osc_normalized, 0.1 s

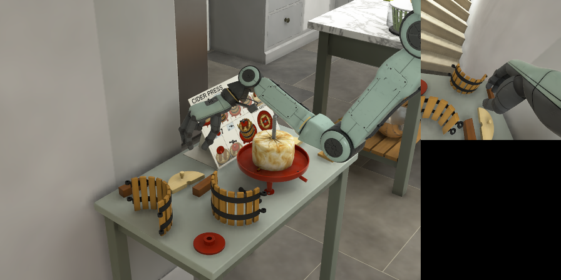R 687 118 211, 14 23 -96, 60 75 27, 28, tips 19 33 149, 31 79 150, 8 80 150, -13 48 80. Base. Camera -279 1255 1072, 54 -68 -49, -78 -62 -2

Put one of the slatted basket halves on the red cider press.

[0.024, 0.135, -0.057, 0.011, -0.016, 0.055, 0.51, 0.000, 0.000, 0.000, 0.000, 0.000, 0.000, 0.000, 0.000, 0.000, 0.000, 0.000, 0.000, 0.000, 0.000, 0.000]
